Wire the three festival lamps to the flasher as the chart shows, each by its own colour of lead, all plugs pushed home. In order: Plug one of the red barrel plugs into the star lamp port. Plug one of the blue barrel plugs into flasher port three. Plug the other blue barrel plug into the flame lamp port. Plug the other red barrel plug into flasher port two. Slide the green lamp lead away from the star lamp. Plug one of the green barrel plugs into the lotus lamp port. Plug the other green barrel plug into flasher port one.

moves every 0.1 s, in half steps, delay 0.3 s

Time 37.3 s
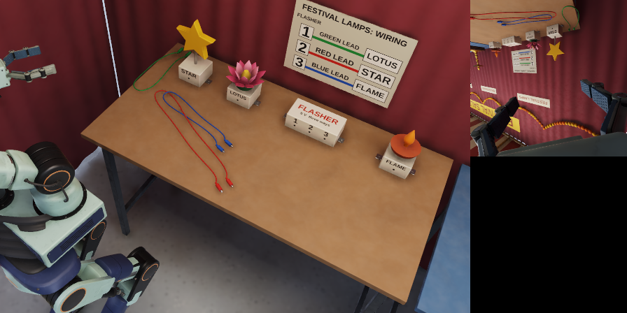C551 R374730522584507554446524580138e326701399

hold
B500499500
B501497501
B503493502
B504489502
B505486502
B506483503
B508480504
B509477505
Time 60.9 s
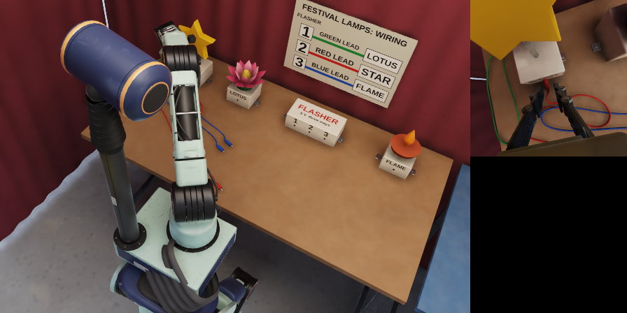C551 R468802588516594529585502448027e474700491

R520488454504532517500
R524492458504532517500
R524494460504532517500
R524498465504532517500
R527500463501534518500
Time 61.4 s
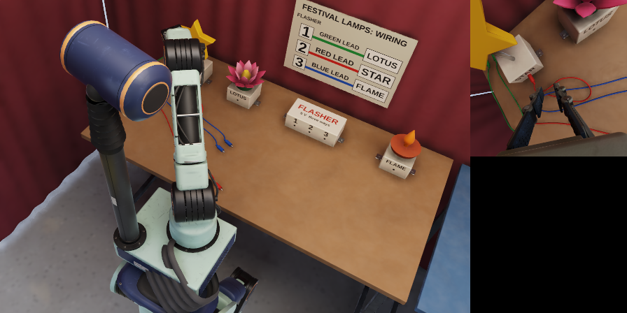C551 R472795573511595531565517426027e476685478

R527500462499534517500
R525500461498534514500
R525500461497534512500
R527502462495534511500
R527504462495536511500
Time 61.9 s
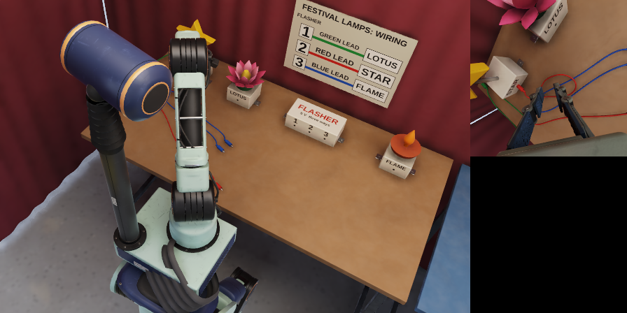C551 R479794563506595530535526410027e481679470

R525504461492536508500
R525502461491536505500
R525504461490536502500
R525506461490536502500
R525506461489536500500e498500499
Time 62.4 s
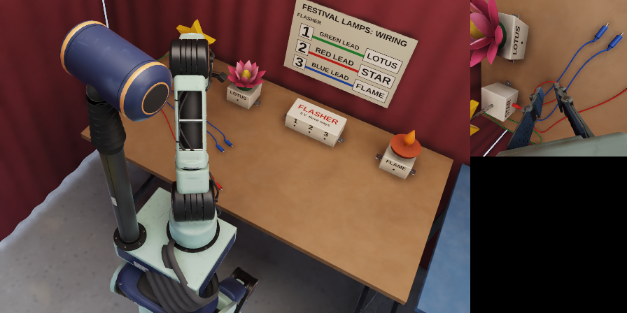C551 R487794552506597524500524403027e482675464

R524504465488534497500
R527506463486536496500
R524506465487534494500
R525506463486534492500
R524506465487534490500
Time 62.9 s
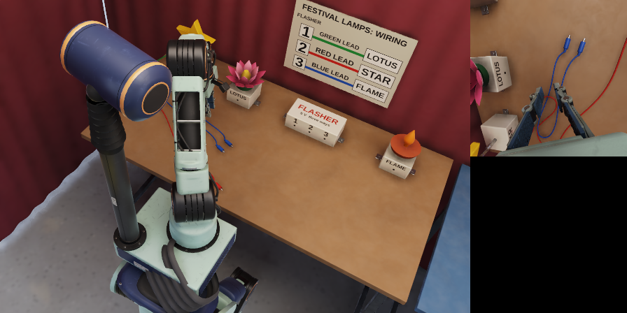C551 R493796543511598513470516406027e480674463

R524508465488534488500
R524508465489534489500
R524506465490534487500
R524506465490532487500
R519506471492526488500
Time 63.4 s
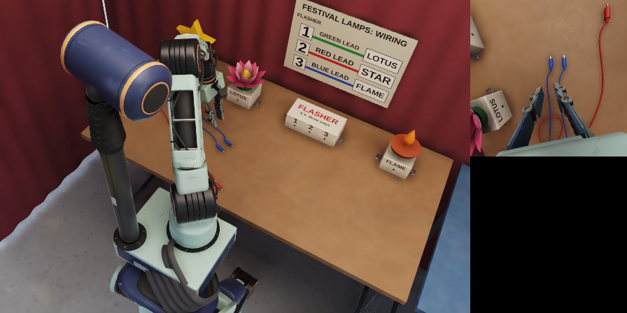C551 R500798532522597494439509421027e476676465

R514504478493520491500
R508502486496514494500
R504500495
hold
hold
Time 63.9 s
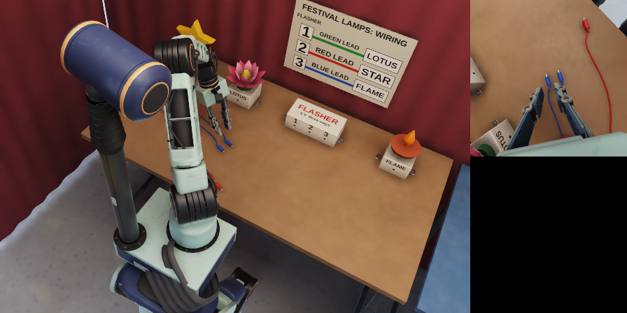C551 R506799524528594481422511438027e473679468

hold
R508524492500492500500
R516548487500486500500
R516554487500490500500
R512544492500496500500
R509530495
